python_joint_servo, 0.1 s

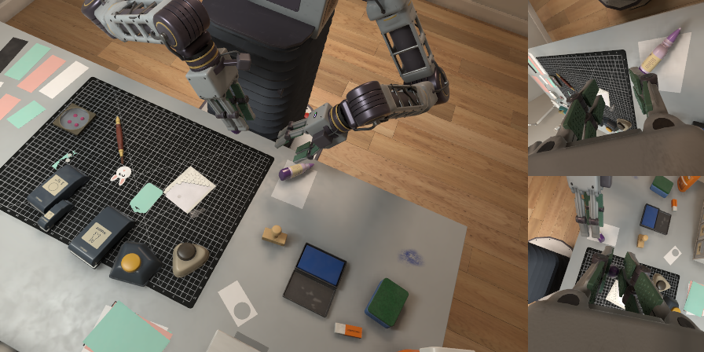R joints 67 11 -52 95 77 -93 161, 521 135 257, -1 51 -86, 100 2 0, 20. L joints -1 45 7 131 79 -94 42, 438 246 126, 17 -54 -82, -7 83 -56, 53. Torso joints 250. Camera 1008 352 929, -49 -14 -86, -42 90 9
right.servo_j([1.164, 0.187, -0.911, 1.655, 1.345, -1.629, 2.816])
right.gripper.move(0.020)
left.servo_j([-0.013, 0.783, 0.120, 2.278, 1.371, -1.648, 0.729])
left.gripper.move(0.053)
torso.move(0.250)

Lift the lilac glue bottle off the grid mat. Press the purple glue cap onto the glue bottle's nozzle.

right.gripper.move(0.000)
left.servo_j([-0.035, 0.813, 0.128, 2.304, 1.337, -1.655, 0.587])
